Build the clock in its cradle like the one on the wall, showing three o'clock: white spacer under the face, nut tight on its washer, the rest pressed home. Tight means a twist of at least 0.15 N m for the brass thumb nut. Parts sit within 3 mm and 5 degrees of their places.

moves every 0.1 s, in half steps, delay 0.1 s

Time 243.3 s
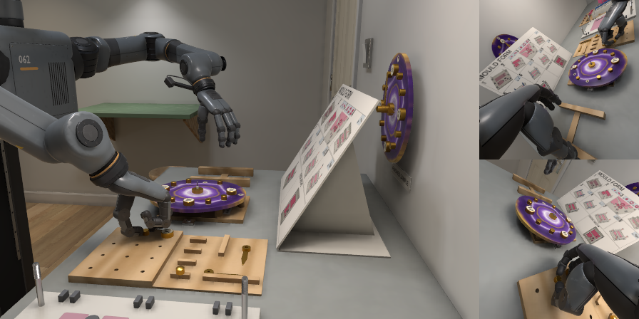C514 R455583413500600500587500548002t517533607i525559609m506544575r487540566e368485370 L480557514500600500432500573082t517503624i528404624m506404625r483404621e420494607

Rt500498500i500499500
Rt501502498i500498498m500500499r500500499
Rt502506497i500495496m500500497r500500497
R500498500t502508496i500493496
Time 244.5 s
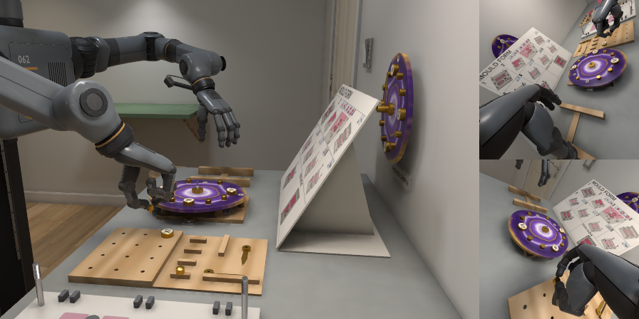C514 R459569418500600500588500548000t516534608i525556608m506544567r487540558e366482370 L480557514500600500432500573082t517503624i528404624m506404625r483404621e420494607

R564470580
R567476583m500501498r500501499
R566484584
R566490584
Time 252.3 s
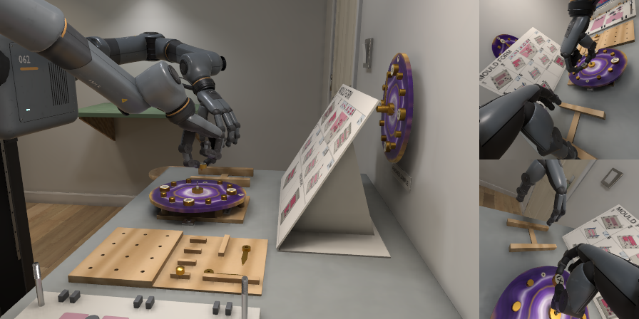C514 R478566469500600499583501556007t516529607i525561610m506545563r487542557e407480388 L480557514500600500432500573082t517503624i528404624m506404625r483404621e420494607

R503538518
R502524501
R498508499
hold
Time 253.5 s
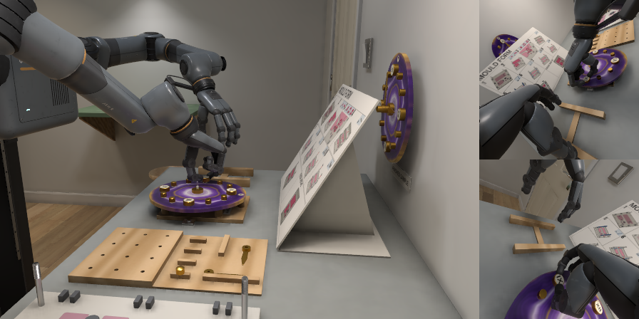C514 R478576473500600500583500555007t516529607i525561610m506545563r487542557e413489391 L480557514500600500432500573082t517503624i528404624m506404625r483404621e420494607

hold
hold
Lt505497501i500497500m500499500
Lt532479500i501488497m500491500r500496500
Lt554452488i503470486m500474497r499488498
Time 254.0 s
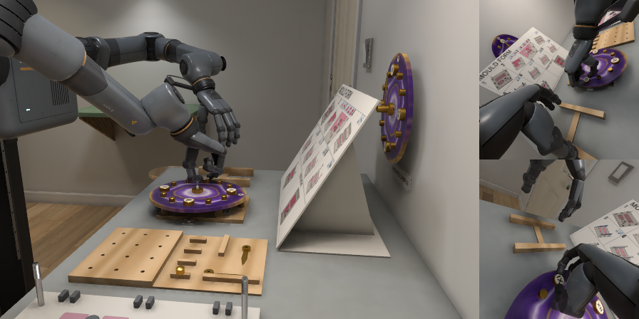C514 R479576473500600500583500555007t516529607i525561610m506545563r487542557e413490391 L480557514500600500432500573082t521501624i528402624m506403625r483404621e420494607

Rt505513495i499486491r500501499 Lt550429468i504461476m500461490r497470490
Lt516421455i503472481m500457479r496464483
Lt486439462i502486488m500471481r497473484
Li501493493m500487489r499486490
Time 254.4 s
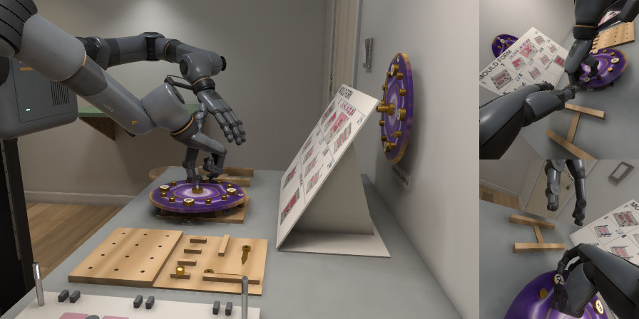C514 R479576473500600500583500555008t517529608i525561609m506545563r486543556e413490391 L480557514500600500432500573043t578418586i533363602m506356610r480369608e420494607

Lt490491496i500499499m500498498
Lt496506506i497521518m500521515r501507505
Lt494520512i494554530m500568519r505547518
Lt484533511i492576523m500597488r508587497
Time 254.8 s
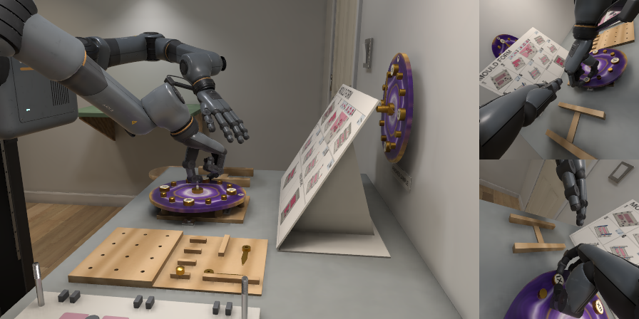C514 R479576473500600500583500555008t517529608i525561609m506545563r486543556e413490391 L480557514500600500432500573019t561403580i532372611m506364615r479367607e420494607

Lt472542503i493570506m500577458r507583459
Lt470539495m500536458r503547452
Lt480522494
Lt488511494m500502493
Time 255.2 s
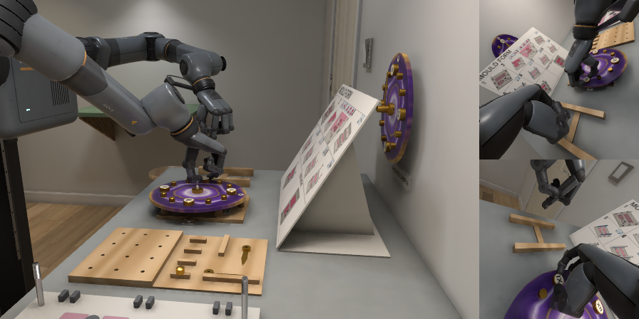C514 R479576473500600500583500555008t518529608i525561609m506545563r486543556e413490391 L480557514500600500432500573000t535449588i523456623m506456581r487460574e420494607

Lt491505496i500496501m500500495r500500495
Rt501507498i499493496 Lt492504495i501491503
Rt500499500i500499500 Lt492504496
R499500502i500501500 Lt492504495i501488505r500500499
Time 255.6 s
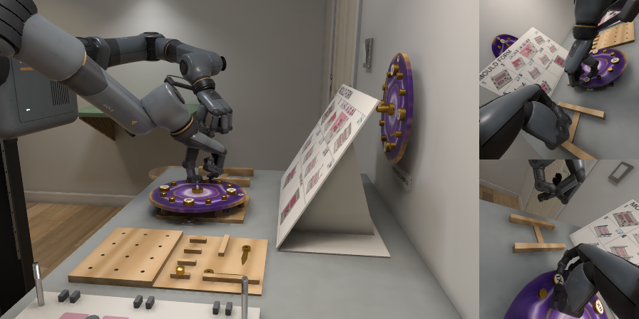C514 R479576473500600500583500555008t517529608i525561609m506545563r486543556e413490391 L480557514500600500432500573000t535453587i522466617m506456575r487460568e420494607

Rt500498500i500502500 Lt493505496i501487506
R500500500t500498500i500503500 Lt493505495i501486507
Rt500497500i500503500 Lt493505496
Rt500495500i500506500m500499504r500498504 Lt493505495i501485507
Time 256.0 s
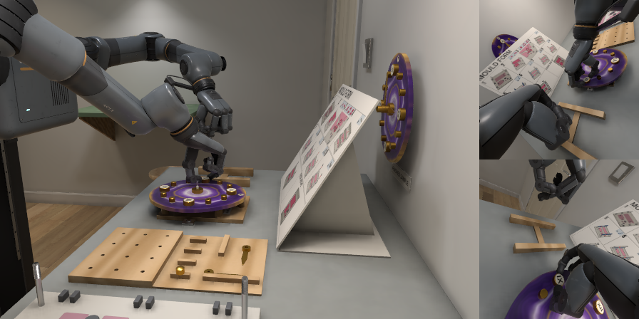C514 R478576473500600500583500555012t517526608i525564610m506545563r486543556e413490391 L480557514500600500432500573000t535453586i522467616m506456575r487460567e420494607

Rt500498500m500500506r500499505 Lt494506496
Ri500503499m500501507r500499505 Lt494506495
Rm500500506r500499505 Lt494507496i501484508
Rm500499505r500499505 Lt497502497i501492504
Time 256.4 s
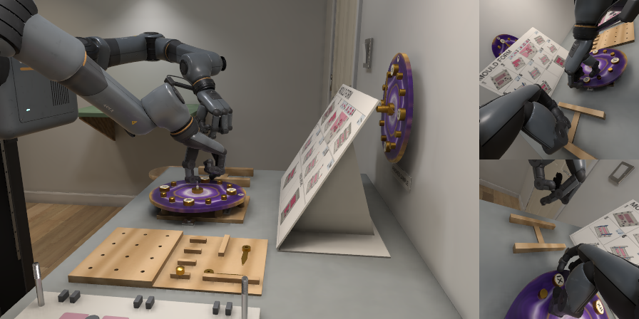C514 R479576473500600500583500555017t517523608i526569609m506545570r487542561e413490391 L480557514500600500432500573000t530458583i523455622m506456575r487460567e420494607

Rr500499504 Lt498500498
R500498500m500500502 Lt498499498
R500494500 Lt498499499i500501499
R500488500 L493500484497502497500t498498499i500502499
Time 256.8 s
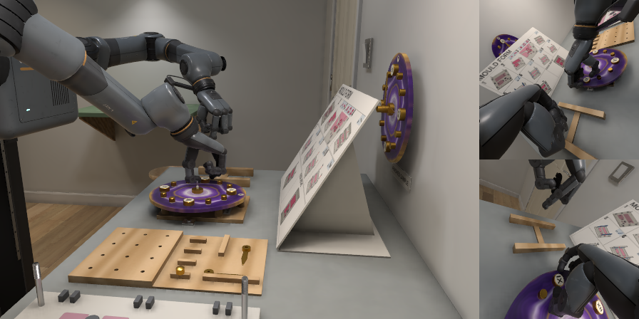C514 R479576473500600500583500555016t517523608i526569609m506544574r487540566e413490391 L480557514500600500432500573000t527459582i524450625m506456575r487460567e420494607

R500478500 L478502454492504494500t497498499
R502466494504498495500e486478491 L464504424486506489500
R508452481510496488500 L456504405480508484500
R520452462518492478500 L450506397475510480500i500501500
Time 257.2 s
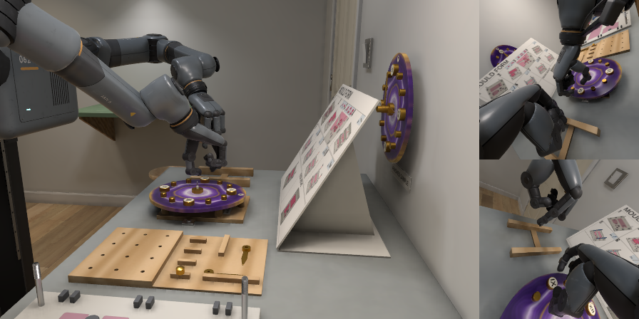C514 R479570472503600502583496556016t517523608i526569609m506544575r487540566e412487390 L475558502506600492435510575000t524457581i524452624m506456575r487460567e423495605

R534460442526486467500 L448510396472510477500t499499500
R541476430530484463500 L451512398472510477500i500502499
R546492424532484464500 L454514401474512479500i500501500
R542506429528486469500 L458516406475510483500
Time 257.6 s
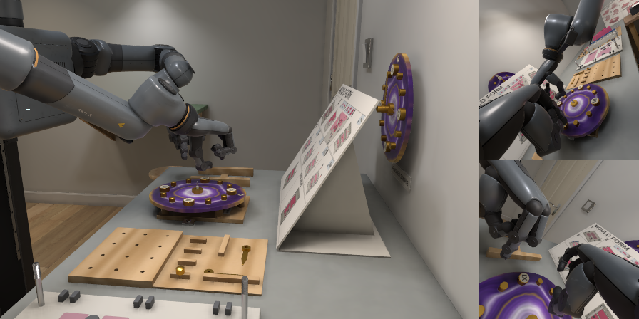C514 R487562460526594521573467560016t517524608i526569609m506544575r487540566e399494378 L465560479521594472445535576000t523456581i523454623m506456575r487460567e431504599

R534518442520492478500 L460520413479506485500
R522520461514496486500 L467524432483504489500
R511512483 L482530462491502492500
L493528487495502496500
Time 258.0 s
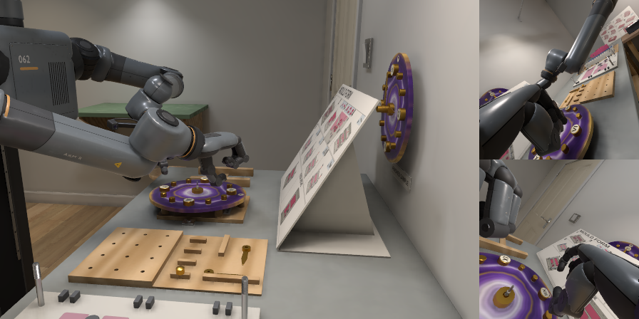C514 R494565449537586535563449559016t517524608i526569609m506544575r487540566e390511373 L457565461527586458452550572000t523456581i524453624m506456575r487460567e436523589

R500500503 L498514499
hold
hold
hold
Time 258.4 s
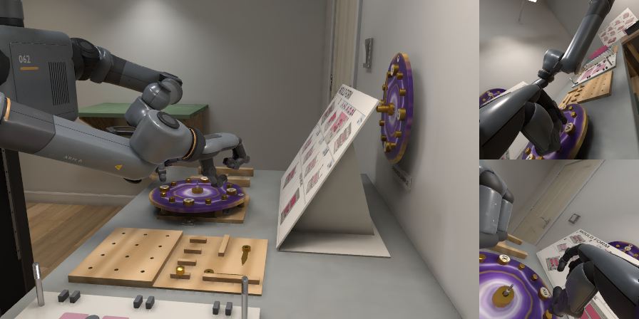C514 R494565449538586535563449559016t517524608i526569609m506544575r487540566e390513374 L457568460528586456453552572000t523456581i524453624m506456575r487460567e435528588

Rt503502501i500502502m500500501
Rt523514503i501516508m500501514r500500505
Rt542533497i504542507m500525542r500506530 L500500500
Rt545550483i506560492m500575544r497544552
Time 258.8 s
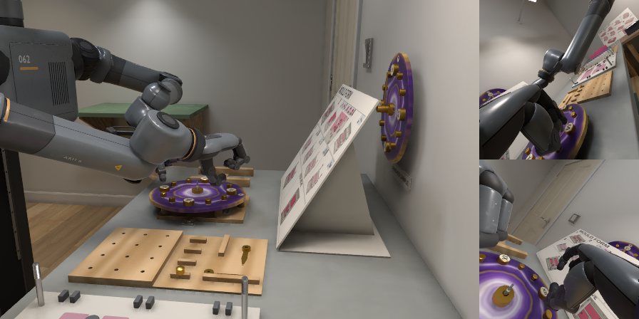C514 R494565449538586535563449558014t532531611i527580615m506544585r487540570e390513374 L457567460528586457453552572000t523456581i524453624m506456575r487460567e435528588

Rt524558469i505549484m500604509r492595529
Rt497549468i503529482m500580482r491595496
Rt488529480
Rt493509495i500501500m500504496r499512491
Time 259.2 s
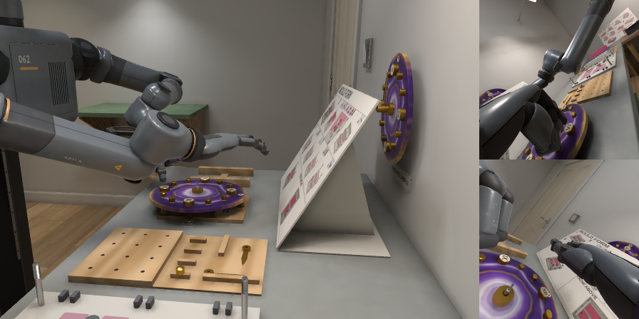C514 R494565449538586535563449558031t566596578i533639601m506647607r479635606e390513374 L457568460528586457453552572000t523456581i524453624m506456575r487460567e435528588

Rt498494506i498480517m500484512r501493506
Rt494479512i494448528m500431519r504459520
Rt483467511i492422521m500403487r508417502
Rt471458503i493433507m500421458r507415466
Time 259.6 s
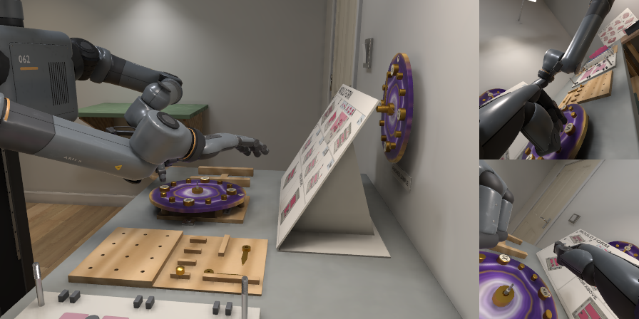C514 R494565449538586535563449558000t558588584i529604624m506601624r481612617e390513374 L457568460528586457453552572000t523456581i524453624m506456575r487460567e435528588

Rt470463495m500465458r504448450
Rt480479494i499486497r501484464
Rt490491495i500498500m500498493
Rt489494497i500504501m500500495r500499495
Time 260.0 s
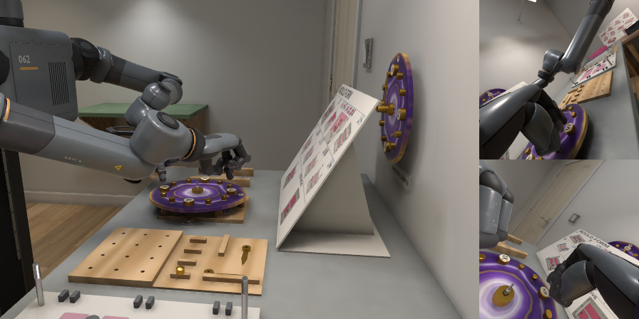C514 R494565449538586535563449558000t535549587i523542622m506544579r487540570e390513374 L457568460528586457453552572000t523456581i524453624m506456575r487460567e435528588

Rt490497494r500500498
Rt490497496i500503501
Rt491497495i501507503
Rt491497497
Rt491497496
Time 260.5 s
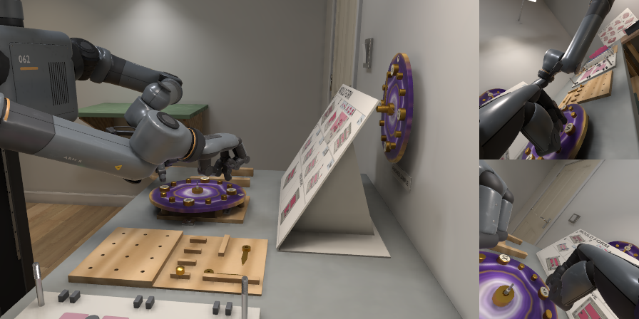C514 R494565449538586535563449558000t535544585i523537619m506544575r487540567e390513374 L457568460528586457453552572000t523456581i524453624m506456575r487460567e435528588

Rt502497496i501509504
Rt505497495
Ri501508503
Rt504500497
Rt504501498
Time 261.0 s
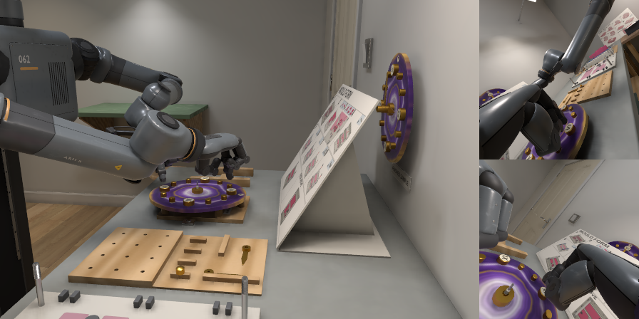C514 R494565449538586535563449558000t539542581i523543622m506544575r487540567e390513374 L457568460528586457453552572000t523456581i524453624m506456575r487460567e435528588

Rt504501499i500503501
Rt504502499i500503501
Rt504501498
hold
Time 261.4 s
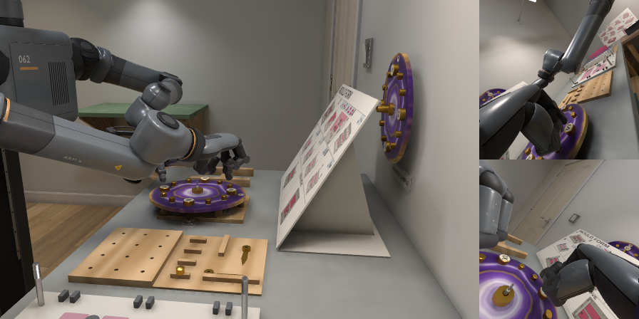C514 R494565449538586535563449558000t544543579i523540621m506544575r487540567e390513374 L457568460528586457453552572000t523456581i524453624m506456575r487460567e435528588

hold
Rt490500503i500506503
Rt479500503
Rt482501502i501506503
